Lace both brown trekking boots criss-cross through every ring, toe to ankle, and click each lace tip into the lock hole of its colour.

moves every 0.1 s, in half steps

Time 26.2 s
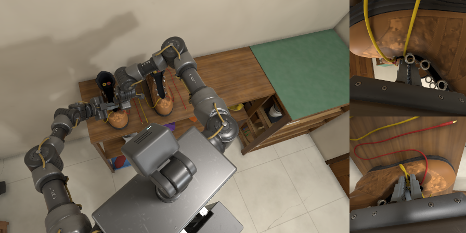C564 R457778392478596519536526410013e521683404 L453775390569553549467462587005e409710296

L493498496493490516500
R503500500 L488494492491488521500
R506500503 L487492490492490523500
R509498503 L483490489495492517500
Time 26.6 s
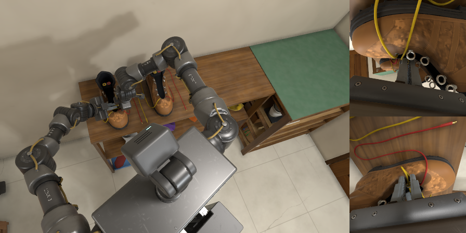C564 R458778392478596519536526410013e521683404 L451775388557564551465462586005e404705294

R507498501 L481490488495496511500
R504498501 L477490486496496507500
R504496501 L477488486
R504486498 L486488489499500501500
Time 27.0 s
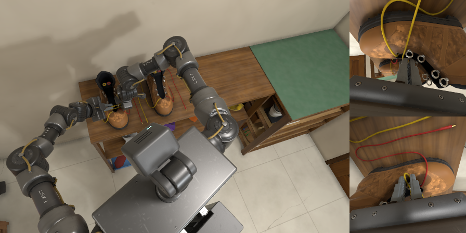C564 R459777392478596519536526410013e523682404 L447773386552569551465462586005e399702291

R504478496499498501505 L493486493
R501478493500494511500 L500486497506502500500e488490492
R498480493502490524500 L503488497513502498500
R498480490503486528500 L504490496516502498500
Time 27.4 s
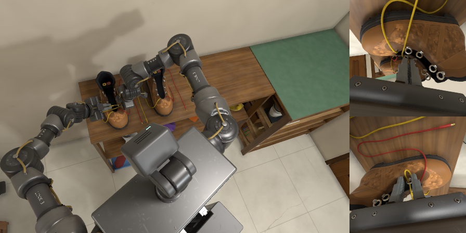C564 R459773391472594519537529412018e529681406 L445770385552567552466460585005e397700289

R496480490502486530500 L504492496514504497500
R496480490502486530500 L503490497514504497500
R496480490502486530500 L501490499516504498500
R493486490502486530500e574528507 L504492498513504498500
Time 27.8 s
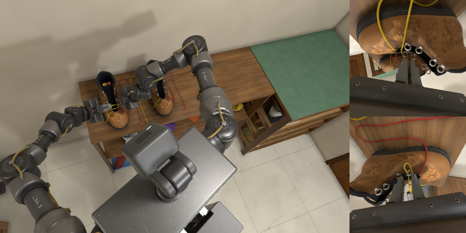C564 R459769389451585517538538416018e544685409 L446768384554561558467452581005e394703285

R490492490502484532500e572536500 L504496498511502497500
R490494490504484534500 L501496499511502497500
R490492490504484534500 L501496499511502500500
R490492490504484534500 L501496499511502500500
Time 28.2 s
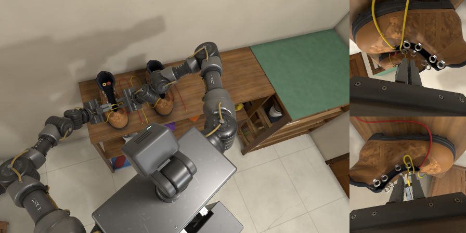C564 R457767387431571512537549421018e558693409 L447767384556555562468445577005e393706283

R491494492502484535500 L503496497510502498500
R491494492502484535500 L501496499511504497500
R491492492502486532500 L503496500510504498500
R494496494502492521500 L500498500506502500500
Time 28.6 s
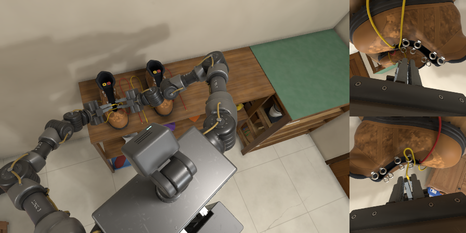C564 R455765385414550503532560427018e568702406 L447766383558549565469439573005e393708281

L501500499503500500500
hold
hold
hold
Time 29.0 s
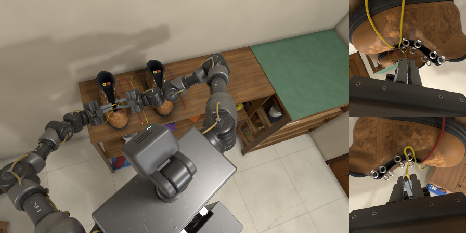C564 R454765385412547503530562427018e569704405 L447766383558548566469438572005e393709280

hold
R490506502
R480514503
R480514503501500499500
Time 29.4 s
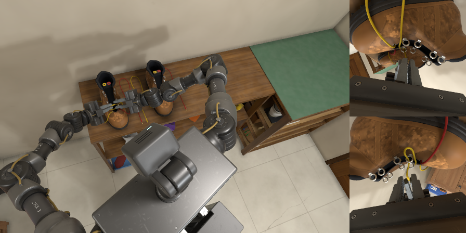C564 R452766385412547503531562427018e566705405 L447766383558548566469438572005e393709280

R487510505
R493504502 L500498500
R497502500 L500498500
hold
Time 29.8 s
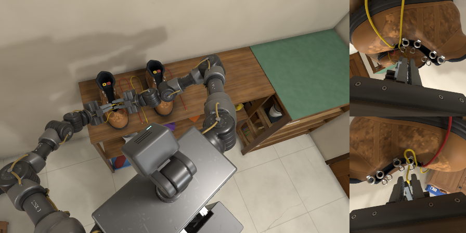C564 R450768386412547503531562428018e564706405 L447766383558548566469438572005e393709280

hold
R500500500500500500482
hold
hold
hold
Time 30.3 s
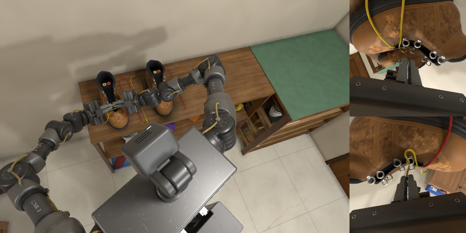C564 R450768386412547503531562428005e564706405 L447766383558548566469438572005e393709280

L500500500500500500510
hold
hold
hold
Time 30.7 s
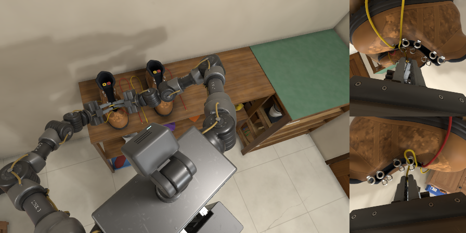C564 R450768386412547503531562428004e564706405 L447766383558548566469438572015e393709280

L499498499
L490492490
R499500501501502499500 L480488481500498500500
R499500504505510491500 L478494485500494506500
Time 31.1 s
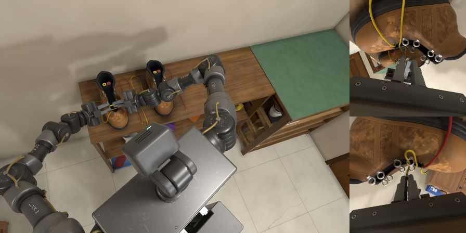C564 R450768386413548505531562428004e564706405 L444765381557548566469438572015e390708278

R499502507511516486500 L483500495503490511500
R500502508511520483500 L489504500503490514500
R500502511512520481500e463486507 L487506502502488516500
R500502511512520481500 L487504502502488516500
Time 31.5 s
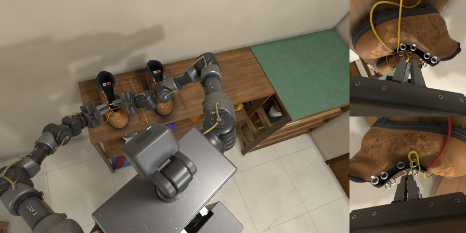C564 R450768389421558521529565429004e559704406 L442765381546552571470434568015e389707276

R500502508512522481500 L486502500503488514500
R500502508511522480500 L486502500503488514500
R502500510512520481500 L489504500503486517500
R497504511510514484500 L492506506503482523500
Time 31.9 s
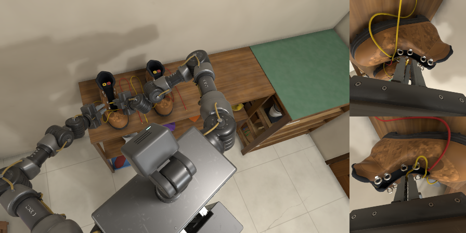C564 R450769390433565537527567431004e549702406 L439766381533556577472428564015e388707275

R496508510504510490500 L493508510505478527500
R495512511503508491500 L495510511503476528500e517504522
R495512509503506494500 L496510510503478528500e519504524
L496504507503486517500e513502515
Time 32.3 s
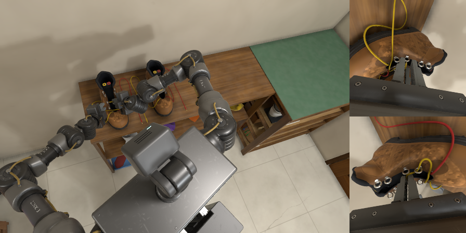C564 R449771393439567541527567431004e543702405 L438768384511557581476422558015e391708279

hold
hold
hold
R496504499496498507500
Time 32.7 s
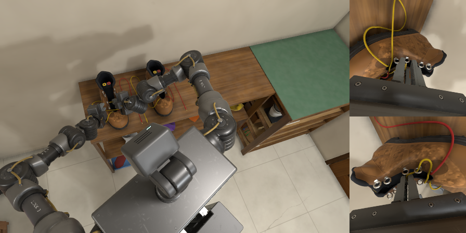C564 R449771392438567541527567431004e542702405 L437768384508557582477421557015e392708280

R493506499495492514500
R492504500500488517500 L502502504
R493502502506484517500 L502506510
R492504500507484515500 L499510513
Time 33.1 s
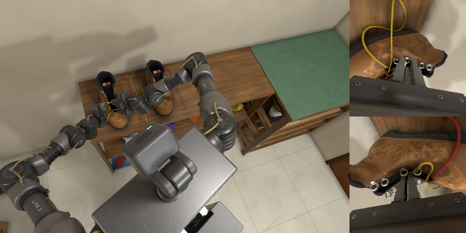C564 R447773392428560535525570433004e548704405 L437769385508557582477421557015e393708280

R490502502509484514500e513510498 L499510513
R489502500509484514500 L500510511
R487500499507484515500 L497508511
R487500496506486517500 L497508511501500501500
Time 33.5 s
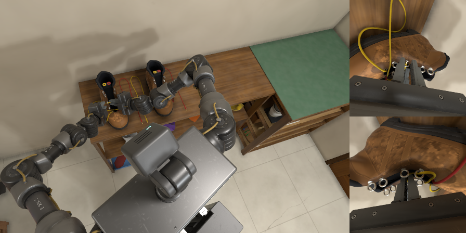C564 R445773392420551530525576440004e550707404 L437771387508557582477421557015e394710282

R487500496505486515500 L500508511
R491500497503490508500 L503508511
L503506511
L503504508
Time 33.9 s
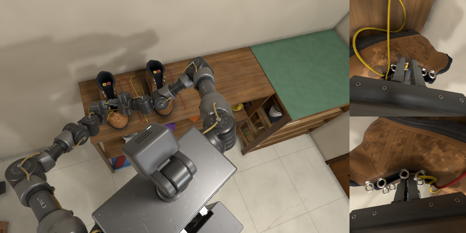C564 R443773392414545526524579443004e551709404 L438773390508557582477421557015e397711284

hold
hold
L501500499500498500486
hold
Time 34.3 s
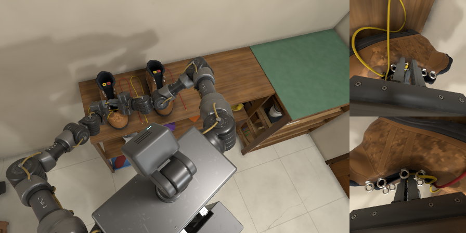C564 R443773392414545526524579443004e551709404 L438773390507557582477421557011e397711284

hold
hold
R500500500500500500510
R500500500500500500508
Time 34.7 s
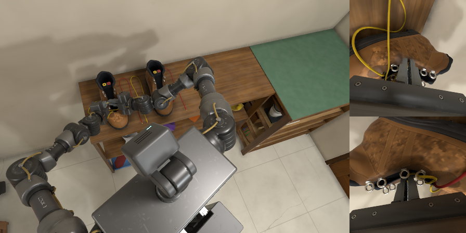C564 R443773392414545526524579443005e551709404 L438773390507557582477421557005e397711284

hold
hold
hold
R500500497 L496498499499500501500
R501498496 L490498496497498503500
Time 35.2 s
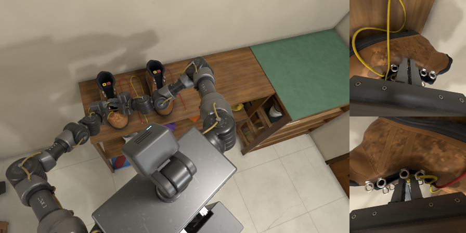C564 R443773392414545526524579443012e551709404 L437773390506557582477421557005e397711284

L486498495497500506500
L481498493499504507500
L477496492497506509500
L476494491496508507500
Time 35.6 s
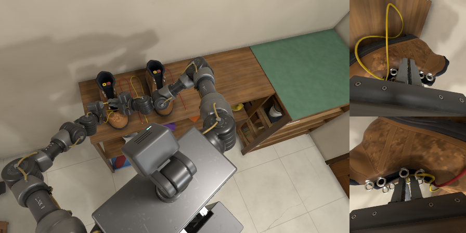C564 R443773392414545526524579443012e551709404 L434772389505559581482421559005e395709283

L473494491496508507500
R501498499 L473494491496506507500
R505492491 L484494490
R511486486500502500506 L496492490
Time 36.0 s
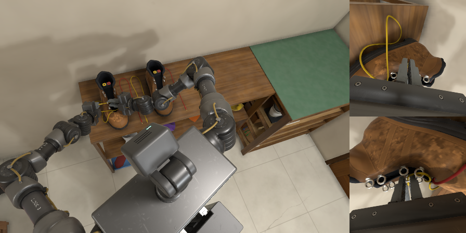C564 R444772391414545526524579443012e552709404 L429771387506561579488422561005e392705282

R514480483498504496500 L505488491498500496500
R514474483496506493500 L511484491494498492500
R512472484496508490500 L515484490491496489500e496482504
R511476483494510489500 L515484493491496486500e497482506
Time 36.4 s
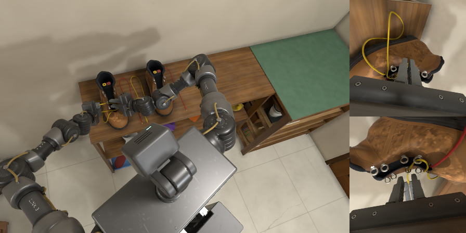C564 R447767387418550529525576440018e553706405 L431768385509564577482425564005e391703281

R500480486491510486500 L514488494491498486500
R490484490490512485500e456454511 L514488497493498487500
R484484493491512483500 L514488497493498487500
R486488495493512485500 L511490497491498489500
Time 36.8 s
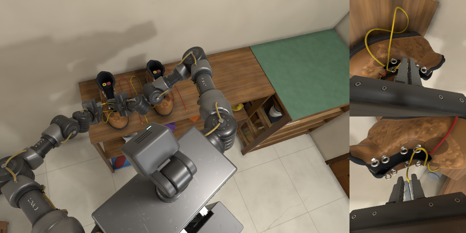C564 R445763385427560532528569433018e545698407 L434766384514567573474432568005e391701282

R491492497496508490500 L507494498496498493500
hold
hold
R501500501
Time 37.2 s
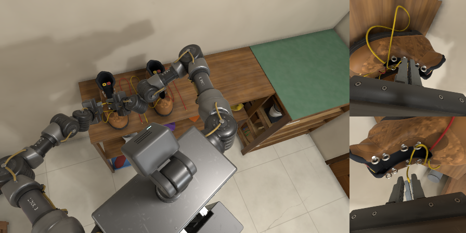C564 R444762385429563533528567431018e541695407 L435765384514568572472433569005e391700283

hold
R492506503
R483514506
R483514506
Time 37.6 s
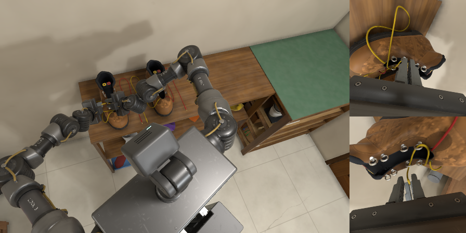C564 R442764386429563533528567431018e539696406 L435765384514568572472433569005e391700283

R486510506
hold
R497502500 L501498499
hold
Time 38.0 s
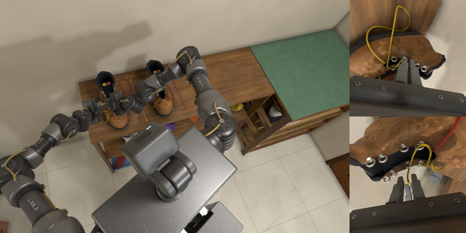C564 R441765387429563533528567431018e538697406 L435765384514568572472433569005e391700283

R500500500500500500482
hold
hold
hold
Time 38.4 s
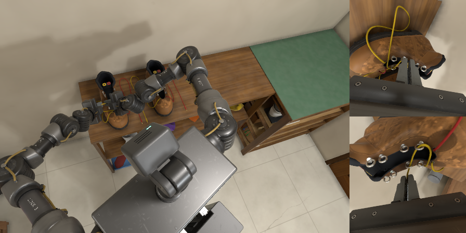C564 R441765387429563533528567431005e538697406 L435765384514568572472433569005e391700283

hold
hold
L500500500500500500510
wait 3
R507500501 L500500497
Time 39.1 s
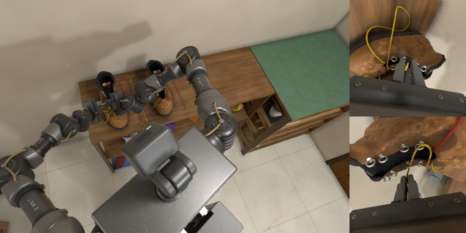C564 R441765387429563533528567431004e538697406 L435765384514568572472433569015e391700283

R519500507 L498498496
R532498516 L501492499501502501500
R542498526503504503500 L511486503504506501500
R547498529506508506500e550502506 L520484505506508503500
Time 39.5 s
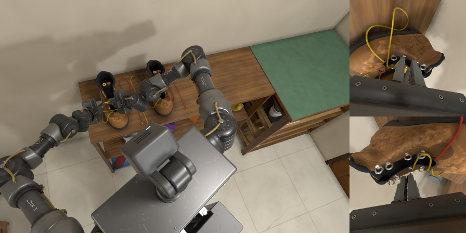C564 R446765390429562534527568431004e545697407 L435764384515567573474432568015e391700282

R549496530506508506500 L523484505507508504500
R549494533506508506500 L524482507509508503500
R546496533506508506500 L523482505509508503500
R547496531506508506500 L523482505509508503500
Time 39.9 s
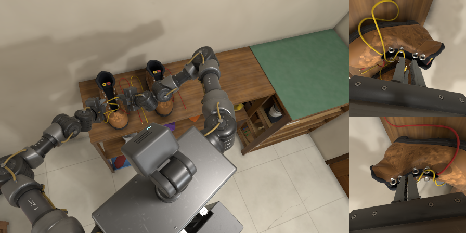C564 R457764397429558541520571433004e557698408 L440760385518563576480427566015e391700283

R547496531506508506500 L523482505507508504500
R535498527503506506500 L521488509507508504500
R510500515 L515496517509508503500
R490502507500502503500 L510504521509508503500
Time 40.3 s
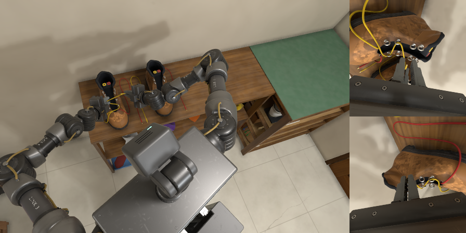C564 R464764402429555545515573434004e565699407 L445757388521559578486423562015e392700284

R482504505499500504500 L508506521507506504500
R483504506499500504500 L510504521507506504500
R486504506e486502500 L513502521509508503500
R492502503500500503500e487498502 L512502517506506503500
